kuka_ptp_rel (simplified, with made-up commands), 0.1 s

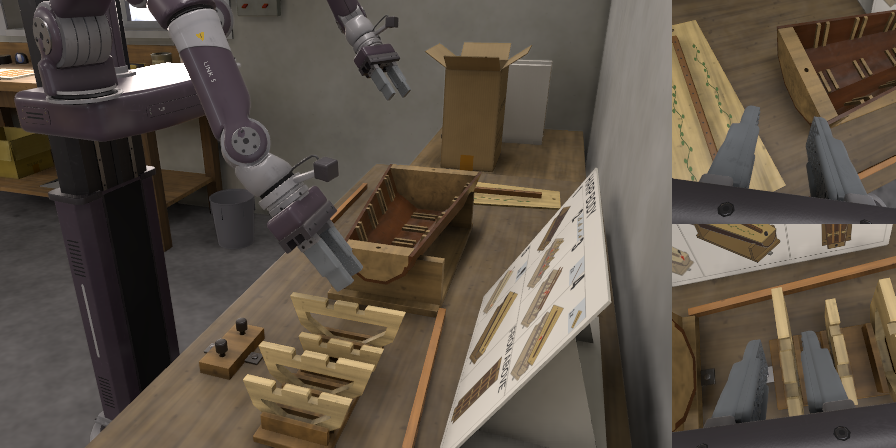R joints 15 44 41 65 -56 -15 -140, 623 -291 139, 63 5 -77, 8 -100 0, 30. L joints 43 12 47 93 83 42 40, 461 354 268, 65 -31 -69, -43 -90 0, 40. Torso joints 836. Base. Camera 920 -926 516, -40 82 -40, 90 43 -2

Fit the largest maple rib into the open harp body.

R: PTP_REL {A1 -0.16, A2 1.29, A3 0.08, A4 -1.01, A5 0.19, A6 0.32, A7 -0.17}
